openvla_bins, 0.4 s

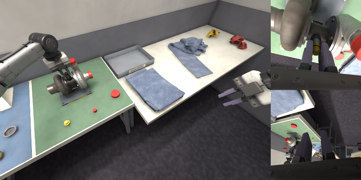R 315 32 374, -45 46 77, 26 89 -38, 21. L -383 -93 595, 1 61 79, 74 -54 41, 16. Base. Head 0 52. Camera 596, 0 -62 -79

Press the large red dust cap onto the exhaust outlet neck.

128 128 128 128 128 128 57 128 127 126 128 128 128 69 128 128 128 128 128
